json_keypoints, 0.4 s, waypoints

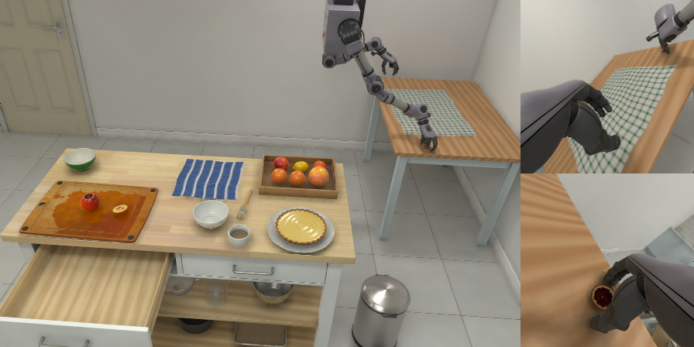R 573 -307 15, 0 0 -100, 57 -82 0, 68, tips 15 5 125, 24 89 126, 5 88 125, -11 40 66, -27 38 60. L 393 236 238, 13 -5 -99, -89 43 -13, 44, tips 15 -17 124, 23 -76 125, 5 -76 125, -11 -40 66, -27 -38 60. Base. Camera -296 -2680 1452, -4 81 -58, 100 7 2
{"right": {"points": [573.7, -307.1, 134.8, 548.0, -270.9, 14.8, 598.4, -343.4, 14.7], "thumb": [15.3, 5.2, 124.7], "index": [24.3, 88.7, 125.6], "middle": [5.0, 88.4, 125.3], "ring": [-11.3, 40.2, 65.8], "little": [-27.1, 37.7, 59.6]}, "left": {"points": [377.9, 241.7, 357.2, 364.8, 250.0, 234.1, 421.6, 222.4, 242.6], "thumb": [14.8, -17.4, 124.2], "index": [23.1, -76.2, 125.5], "middle": [5.0, -76.1, 125.5], "ring": [-11.3, -40.1, 66.2], "little": [-27.1, -37.7, 59.7]}, "base": [0.0, 0.0, 0.000]}

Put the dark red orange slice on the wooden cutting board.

{"right": {"points": [573.2, -306.6, 135.6, 550.9, -274.4, 15.8, 595.3, -337.6, 15.4], "thumb": [15.3, 11.8, 124.7], "index": [23.8, 82.1, 125.6], "middle": [5.0, 81.0, 125.1], "ring": [-11.3, 40.1, 65.6], "little": [-27.1, 37.7, 59.9]}, "left": {"points": [377.8, 241.7, 357.3, 364.6, 250.1, 234.1, 421.7, 222.3, 242.7], "thumb": [14.4, -17.1, 124.3], "index": [23.2, -76.4, 125.5], "middle": [5.0, -75.9, 125.1], "ring": [-11.3, -40.1, 65.4], "little": [-26.9, -37.7, 58.9]}}
